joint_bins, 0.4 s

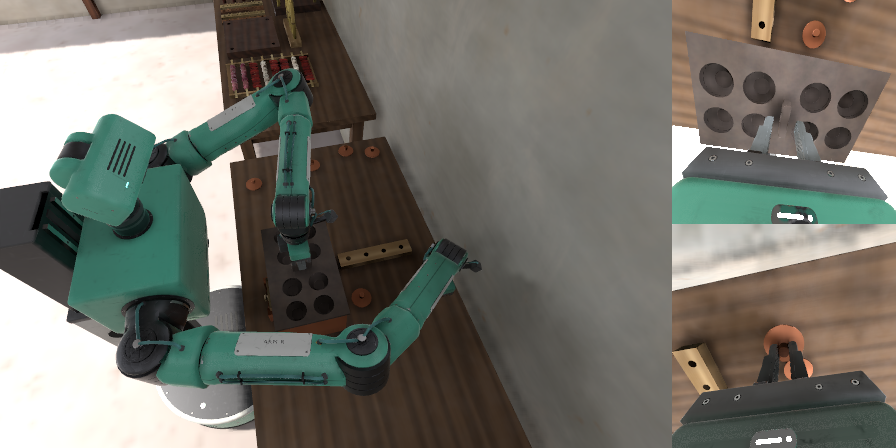R joints 96 19 -114 61 -74 73 -141, 754 -156 812, 1 0 -100, -1 -100 0, 15. L joints 110 12 -92 116 108 -83 102, 387 -53 976, 0 -1 -100, 0 -100 1, 32. Torso joints 525. Base. Camera 374 -503 1788, 13 55 -83, 97 -24 0

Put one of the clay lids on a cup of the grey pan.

160 159 124 205 128 130 169 16 126 160 127 136 128 121 105 92 128 128 128 128
